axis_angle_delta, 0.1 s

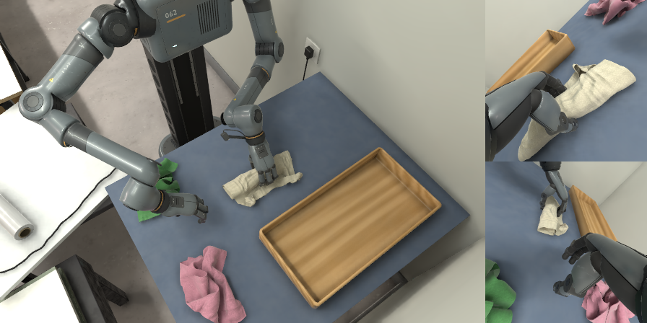R 520 -282 878, 0 1 -100, 44 90 1, 50, tips 17 14 124, 27 80 125, 6 80 124, -16 81 121. L 503 -9 817, 1 0 -100, -100 9 -1, 44, tips 17 -17 124, 26 -78 125, 6 -78 124, -15 -76 121. Base. Camera 984 -365 1938, -43 26 -87, 54 84 -1

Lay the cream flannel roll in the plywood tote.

right position: 0.0 0.0 0.0; gripper: 5.0; thumb: 0.0 0.0 0.0; index: 0.0 0.1 0.0; middle: 0.0 0.0 0.0; ring: 0.0 0.0 0.0
left position: 0.0 0.0 0.0; gripper: 4.7; thumb: 0.0 0.3 0.0; index: 0.0 -0.1 0.0; middle: 0.0 -0.2 0.0; ring: 0.0 -0.4 0.0
base: 0.0 0.0 0.0
